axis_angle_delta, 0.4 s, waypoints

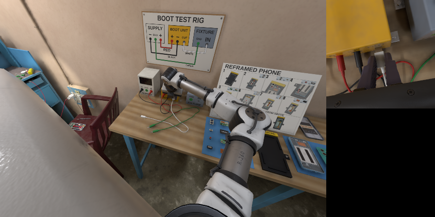R 782 377 55, 45 13 -89, 30 -95 1, 16. Base. Camera 236 50 544, 59 44 -68, 60 -80 0

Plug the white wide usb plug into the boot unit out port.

position: 1.1 0.2 0.0; rotation: 0.38 -0.92 0.09 0.7; gripper: 0.0
base: 0.0 0.0 0.0
